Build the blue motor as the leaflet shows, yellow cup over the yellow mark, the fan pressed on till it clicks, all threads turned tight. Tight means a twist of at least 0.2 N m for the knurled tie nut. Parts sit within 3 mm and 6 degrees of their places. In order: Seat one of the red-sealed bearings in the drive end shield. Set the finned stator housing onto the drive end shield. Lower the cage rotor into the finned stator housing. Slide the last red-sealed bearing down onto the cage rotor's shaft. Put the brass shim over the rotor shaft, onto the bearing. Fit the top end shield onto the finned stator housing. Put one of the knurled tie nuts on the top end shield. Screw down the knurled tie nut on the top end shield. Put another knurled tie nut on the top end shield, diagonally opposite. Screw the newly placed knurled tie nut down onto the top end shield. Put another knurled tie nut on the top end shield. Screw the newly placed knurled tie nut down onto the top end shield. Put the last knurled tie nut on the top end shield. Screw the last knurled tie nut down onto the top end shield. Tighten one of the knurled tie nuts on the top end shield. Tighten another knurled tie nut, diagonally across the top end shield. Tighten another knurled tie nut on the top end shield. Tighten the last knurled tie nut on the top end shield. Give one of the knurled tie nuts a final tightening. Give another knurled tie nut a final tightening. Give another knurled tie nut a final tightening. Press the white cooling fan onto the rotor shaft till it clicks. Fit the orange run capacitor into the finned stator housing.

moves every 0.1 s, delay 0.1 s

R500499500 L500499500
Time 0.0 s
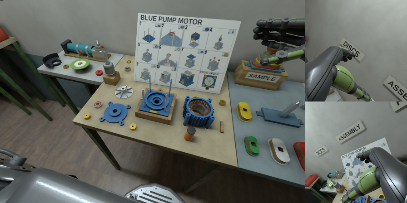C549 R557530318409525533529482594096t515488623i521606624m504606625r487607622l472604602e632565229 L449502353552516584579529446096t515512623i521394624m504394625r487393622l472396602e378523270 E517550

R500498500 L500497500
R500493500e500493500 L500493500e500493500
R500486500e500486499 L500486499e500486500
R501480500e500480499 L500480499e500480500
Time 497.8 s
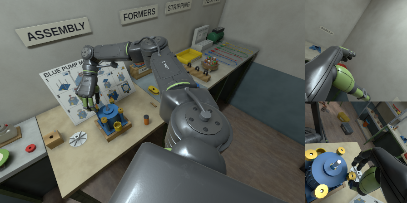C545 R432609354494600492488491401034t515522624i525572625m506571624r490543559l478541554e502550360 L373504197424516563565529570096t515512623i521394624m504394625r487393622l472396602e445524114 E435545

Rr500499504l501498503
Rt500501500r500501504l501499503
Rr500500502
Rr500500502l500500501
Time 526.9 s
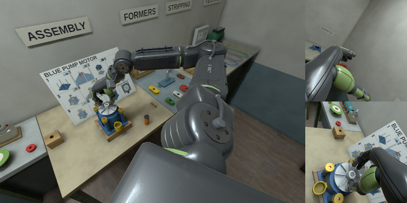C545 R446604354496600498400497507036t515521624i523572625m506573625r490540565l478539558e548552356 L372504197424517563565529570096t515512623i521394624m504394625r487393622l472396602e445523114 E435545

hold
hold
R503494500502500501500t500498500i500502500m500502500
R508490500505499502500
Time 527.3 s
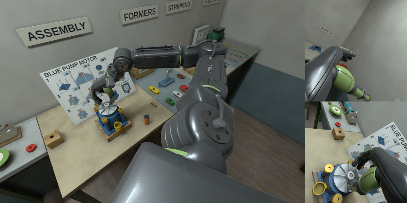C545 R446602354496600498400497507036t515521624i523572625m506573625r490540566l479539560e548552356 L372504197424517563565529570096t515512623i521394624m504394625r487393622l472396602e445523114 E435545

R520491499511498504500
R533495500516497505500
R545503500519496503500
R553512501519495500500
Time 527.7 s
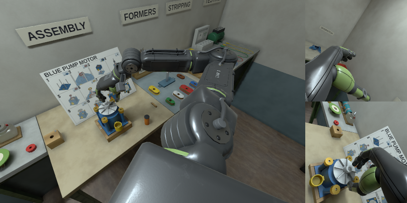C545 R454599354491599513401490504040t515519624i524574625m506575625r490540566l479539560e558558351 L372504197425517563565529570096t515512623i521394624m504394625r487393622l472396602e445523114 E435545

R556516502515493496500
R555517503511493494500e543514451
R549520503511494495500e537510450
R542526502513496497500e531507450
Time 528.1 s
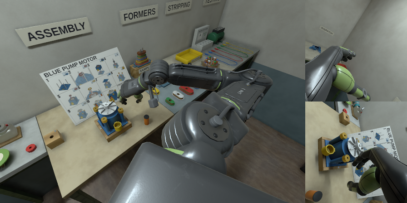C545 R477606357492593535400494493040t515519624i524574625m506575625r490540566l479539560e579567332 L372504197424516563565529570096t515512623i521394624m504394625r487393622l472396602e445523114 E435545

R528533501511498498500e520505463
R515537500508500499500e510498482
R506532501e503492498
R502523501e499492505
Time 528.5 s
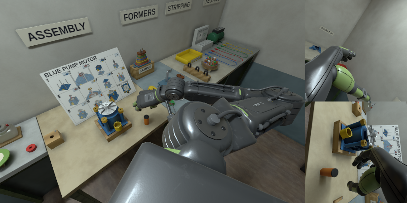C545 R491621358493586551401498490040t515519624i524574625m506575625r490540566l479539560e589568316 L372504197424516563565529570096t515512623i521394624m504394625r487393622l472396602e444523114 E435545

R499511500
hold
hold
hold
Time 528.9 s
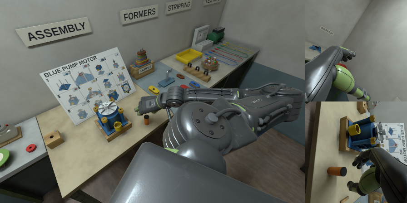C545 R491626358493586551401498490040t515519624i524574625m506575625r490540566l479539560e589567317 L372504197424516563565529570096t515512623i521394624m504394625r487393622l472396602e445523114 E435545

hold
hold
R498500501
hold
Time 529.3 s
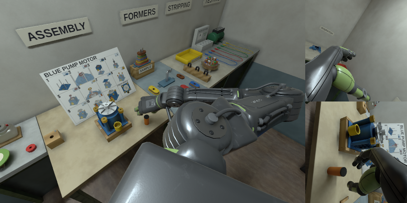C545 R491625358493586551401498490040t515519624i524574625m506575625r490540566l479539560e588567317 L372504197424516563565529570096t515512623i521394624m504394625r487393622l472396602e445523114 E435545

hold
hold
R499502500
R499506500
R499512500
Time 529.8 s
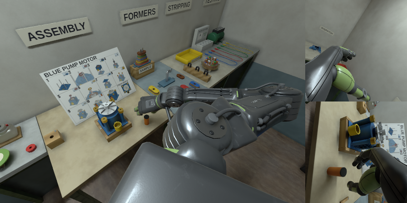C545 R491626359493586550401498490040t515519624i524574625m506575625r490540566l479539560e588567318 L372504197424516563565529570096t515512623i521394624m504394625r487393622l472396602e445523114 E435545

R499517500
R499519500
R499519500
R499514500
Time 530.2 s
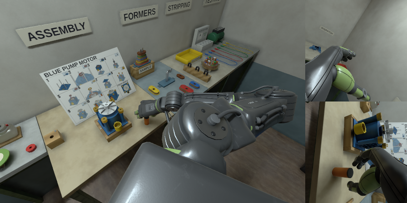C545 R491633358493586550401498490040t515519624i524574625m506575625r490540566l479539560e587571318 L372504197424516563565529570096t515512623i521394624m504394625r487393622l472396602e445523114 E435545

R499509500
R499504500
hold
hold
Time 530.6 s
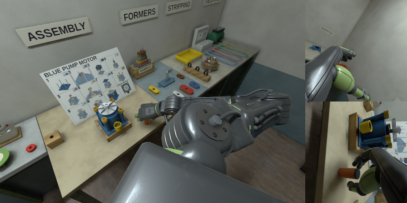C545 R490637359493586550401498490040t515519624i524574625m506575625r490540566l479539560e586573318 L372504197424516563565529570096t515512623i521394624m504394625r487393622l472396602e445523114 E435545

Rt500505500i500495500m500495500
hold
R500500500t500505500i500495500m500495500
Rt500504500i500495500m500495500
Rt500504500i500495500m500495500
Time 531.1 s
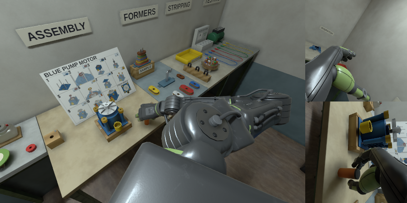C545 R490637358493586550401498490031t515524624i524569625m506570625r490540566l479539560e586573318 L372504197424516563565529570096t515512623i521394624m504394625r487393622l472396602e445523114 E435545

Ri500495500m500495500
Rt500504500i500495500m500495500
Rt500499500i500501500m500495500
Rt501506499i500497499m500498499
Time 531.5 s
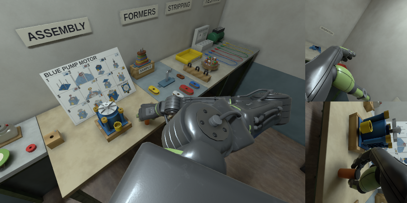C545 R490637358493586550401498490024t515526625i524565626m506565626r490540566l479539560e586573318 L372504197424516563565529570096t515512623i521394624m504394625r487393622l472396602e445523114 E435545

Rt502517496i499493498m499494497r500500498l500501498
Rt503528491i498487496m499490495r500500497l501500497
Rt503528489i498486495m499488494l501500497
Rt503528490i498484495m500486494r500500497l501501497
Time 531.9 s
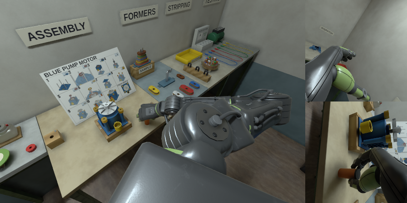C545 R491637358493586550401498490021t515528624i524564625m506564625r490540564l479539558e586573318 L372504197424516563565529570096t515512623i521394624m504394625r487393622l472396602e445523114 E435545

Rr500500497l501500497
Rl500500498
Ri497485495r500500497l500500498
hold
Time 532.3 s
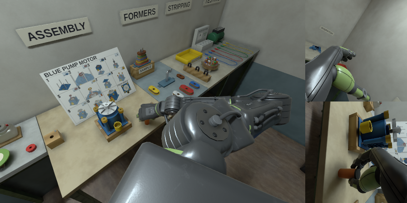C545 R490637358493586550401498490020t515528624i524563625m507563625r491540560l479540554e586573318 L372504197424516563565529570096t515512623i521394624m504394625r487393622l472396602e445523114 E435545

Rr499501497l500501498
hold
hold
Rr500501498l500501499
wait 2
R499491500r500502499l500501499e501498499
R499480501e503492499
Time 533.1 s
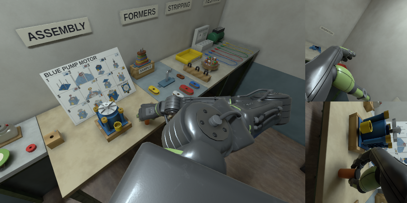C545 R490637358493586550401498490020t515528624i524564625m507563625r490542556l478541551e586573318 L372504197424516563565529570096t515512623i521394624m504394625r487393622l472396602e445523114 E435545

R500465501e505482500
R499453500500499500500e505474502
R494449497498495500500e502466508
R487452494496489500500e497467514
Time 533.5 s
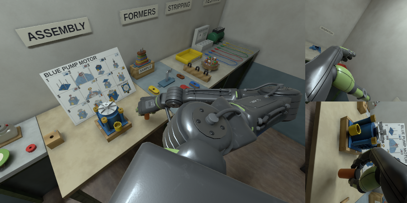C545 R491623359493586550401498489020t515528624i524564625m507563625r490543556l478542551e588566318 L372504197424516563565529570096t515512623i521394624m504394625r487393622l472396602e445523114 E435545

R474460488496481500500e489474524
R463469482497476500500e480487533
R455473478500473500500e471496540
R454477477502472501500e467500540
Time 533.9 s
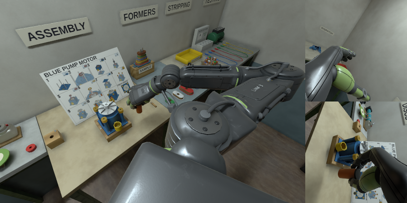C545 R480606353481588543407497464020t515528624i524564625m507563625r490543556l478542551e583555328 L372504197424516563565529570096t515512623i521394624m504394625r487393622l472396602e444523114 E435545

R458485478503474502500
R464496481503477502500
R476515488502484501500
R488530494501492501500
